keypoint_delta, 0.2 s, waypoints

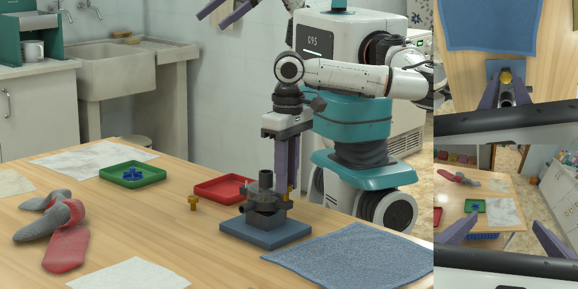R -18 274 2242, -75 54 -38, -50 -10 86, 128. L 147 536 1474, 0 100 0, -64 0 -77, 26. Base. Camera 668, 0 29 96, 100 1 0

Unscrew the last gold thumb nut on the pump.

R500500500 L500500500490500488510500511 B500500500
